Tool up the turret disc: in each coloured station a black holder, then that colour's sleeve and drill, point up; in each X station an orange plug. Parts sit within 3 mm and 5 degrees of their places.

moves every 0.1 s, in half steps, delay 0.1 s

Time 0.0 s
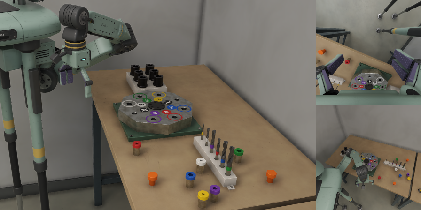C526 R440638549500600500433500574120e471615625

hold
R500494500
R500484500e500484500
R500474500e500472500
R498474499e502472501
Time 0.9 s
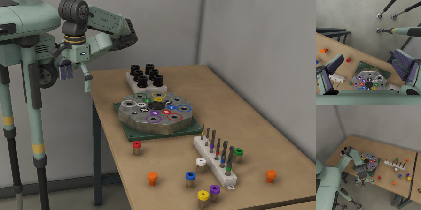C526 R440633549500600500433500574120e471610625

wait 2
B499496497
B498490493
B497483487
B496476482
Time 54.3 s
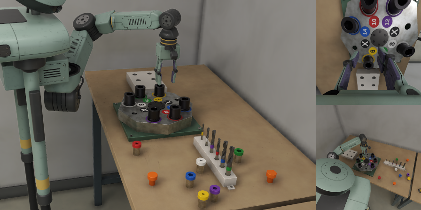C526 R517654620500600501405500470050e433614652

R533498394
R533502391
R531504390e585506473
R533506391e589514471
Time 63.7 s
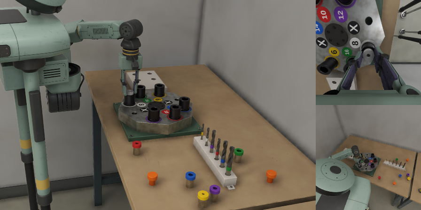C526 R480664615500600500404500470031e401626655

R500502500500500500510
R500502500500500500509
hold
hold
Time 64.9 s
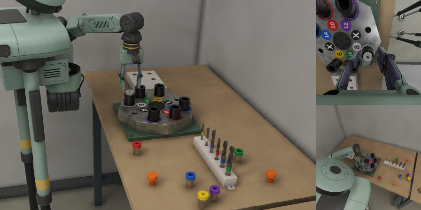C526 R482656604500600500404500470050e408616652

R518524390500500500500e592478499
R518534390e622506507
R518540387e637514501
R518540387e648520490
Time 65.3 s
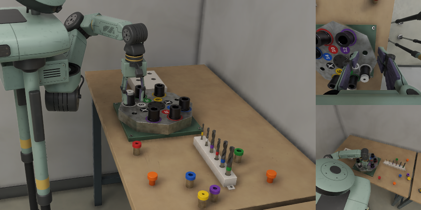C526 R486662581500600501405500470050e431614652

R518538387e659530476
R519540385e660528459
R519540392e645526446
R514540404e617518442
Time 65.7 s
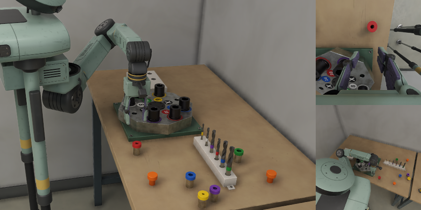C526 R489669561500600501405500470050e456617647

R512540423e597528449
R508536451e566532465
R504526472
R502514488
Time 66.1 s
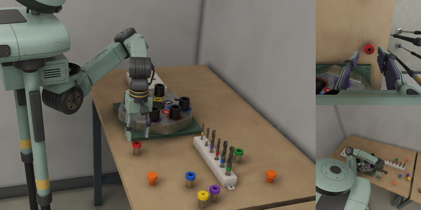C526 R491677547500600500405500470050e478623636

hold
hold
hold
hold
R499514502
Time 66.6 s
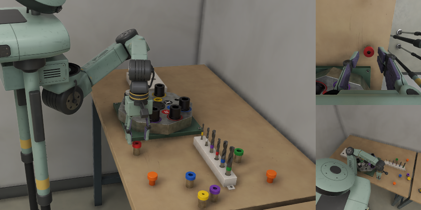C526 R491677546500600500405500470050e478623636

R499528502500500500460
R500528500500500500460
R500516500500500500460
R500506500500500500460
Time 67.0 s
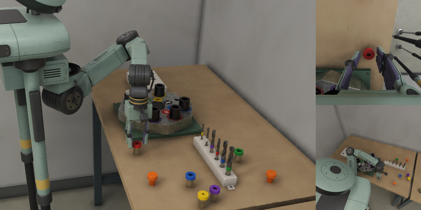C526 R491682546500600500404500470040e478625636

R500502500500500500464
hold
hold
hold
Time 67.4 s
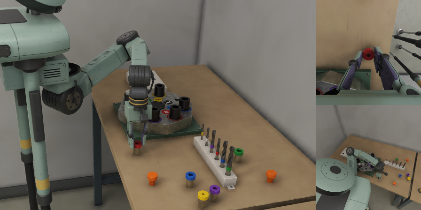C526 R491682546500600500404500470031e479625636

hold
R512464514
R524430531
R537414550
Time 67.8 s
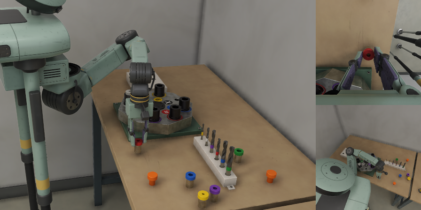C526 R493678548500600500404500470031e478624636

R549420564
R558428574
R560438578
R564444581e465490518
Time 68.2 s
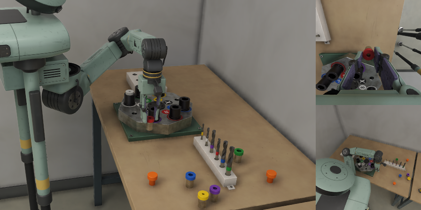C526 R505660564500600499404499470031e468624643

R564454581e462476513
R564462584e470482509
R562474580
R557490573e489502507
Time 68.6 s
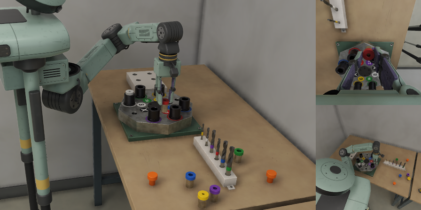C526 R517652581500600499404499470031e462622646

R550502563e482486504
R535510546e483484502
R523512529
R510510513
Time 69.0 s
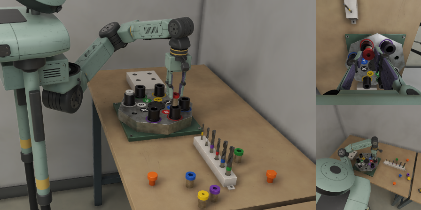C526 R525653591500600500404500470031e460620647

R503504505
hold
hold
R501502498
R500506497
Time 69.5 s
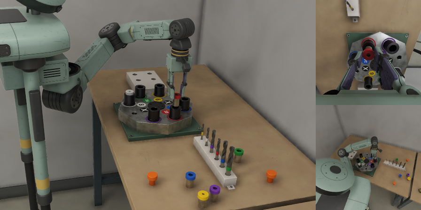C526 R526654591500600500404500470031e460621647

R498512499
R500516500
R500524500
R500532500
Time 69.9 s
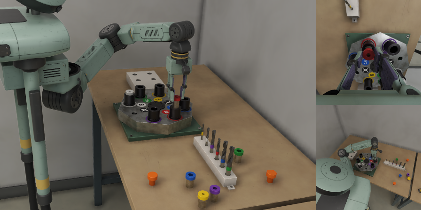C526 R526657591500600500404500470031e460622647

R500534500
R500532500
R500520500
hold
